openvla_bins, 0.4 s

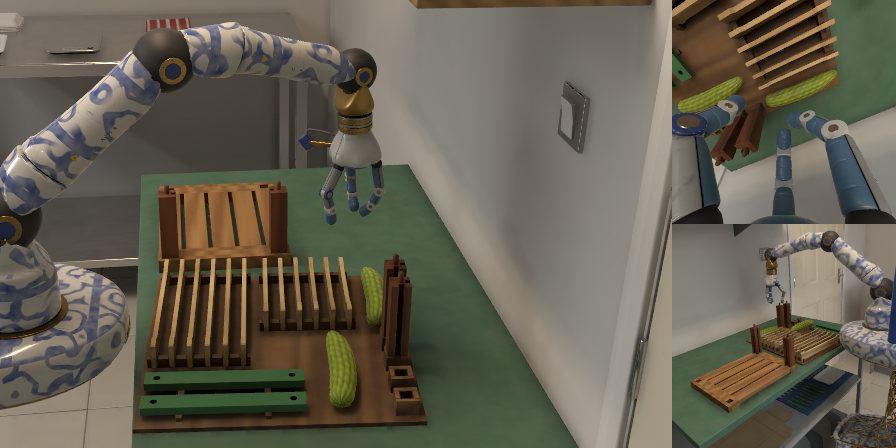R 35 -30 1739, 2 89 46, 75 -31 58, 39, tips 0 -56 146, 12 7 147, -12 7 147. Base. Camera 956, 2 -90 -43

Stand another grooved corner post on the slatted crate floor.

168 157 71 129 188 155 71 128 128 128 128 128 128 128 128 128 128 128 128
